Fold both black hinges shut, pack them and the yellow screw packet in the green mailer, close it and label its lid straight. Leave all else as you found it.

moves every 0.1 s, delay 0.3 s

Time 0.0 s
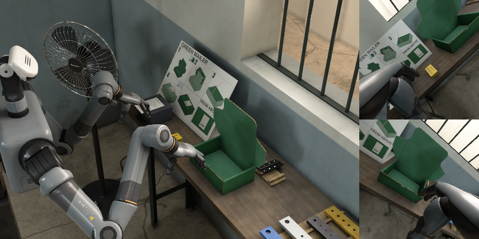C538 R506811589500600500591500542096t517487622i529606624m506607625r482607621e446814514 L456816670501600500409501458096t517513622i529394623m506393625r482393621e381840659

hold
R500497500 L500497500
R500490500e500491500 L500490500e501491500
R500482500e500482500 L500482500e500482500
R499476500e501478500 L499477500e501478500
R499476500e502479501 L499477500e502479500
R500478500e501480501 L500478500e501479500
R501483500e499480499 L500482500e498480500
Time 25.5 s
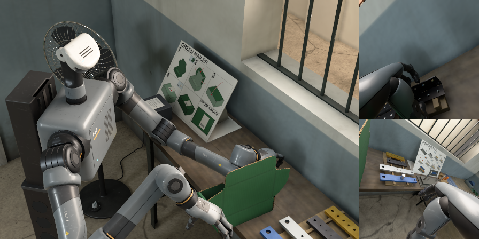C538 R524796504500600500598500479096t517487622i529606623m506607625r482607621e431799481 L592843619525595516430529435028t517484608i527423609m506456575r487460566e486815643

L502512502t500498500i500502500m500500499
L503512503t501495499i500505498m500500498r500500498
L504512503t500491498i499509497m500500497r500500497
Lt500490498i499509497m500500497
L503512501t500491498i499508498m500500497r500500497
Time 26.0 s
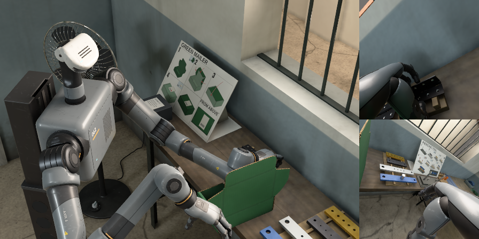C538 R523796504500600500598500479096t517487622i529606623m506607625r482607621e431799481 L592844619530594519431535436026t517482608i527425609m506456574r487460566e485815643

L502511500m500500497r500500497
L501505499t500498501i500502501
L498504499t500502502i500500502m500500497r500500497
L497504499t500501502i500501501m500501500r500499498e500500503
L497503498t500500501i500503500m500500501e502499505
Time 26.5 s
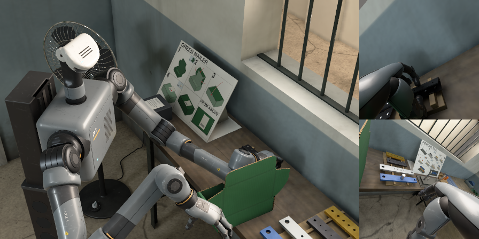C538 R524796504500600500598500479096t517487622i529606623m506607625r482607621e431799481 L593846619529594518431534436009t518471604i526435606m506456568r487460562e485815643

L496497498498499503500t500497500i499505500r500499500e504497505
L494491496496500507500t500496499i499505499e504497502
L493491495494500510500t501495499i500505499e504497498
L494495496493500510500t499503502i500497502m500501508r500501507
L497500497496500507500
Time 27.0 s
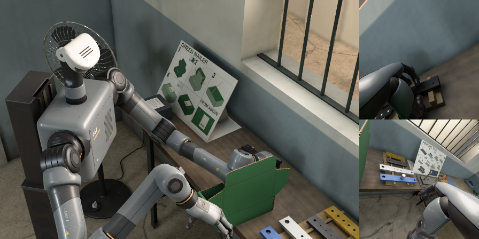C538 R524796504500600500598500479096t517487622i529606623m506607625r482607621e431799481 L591846618528595517431532435007t518470606i525437607m506456567r487459559e486815645

L499502499t499505502m500500506
L500501500500500500500m500499502
hold
hold
L500503500
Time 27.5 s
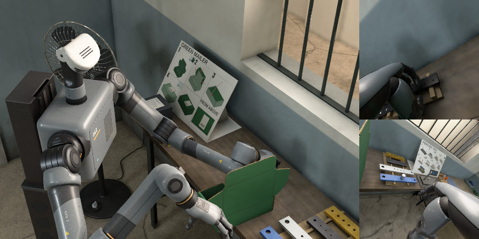C538 R524796504500600500598500479096t517487622i529606623m506607625r482607621e431800481 L588844616514599509428517433008t517471608i526436609m506457574r487460566e487813643

L500506500499501500500
L500507501
L501506501t500503500i500497501
L501497502498500503500t500508500i501490501
L500486506496500507500t500510501i501485502
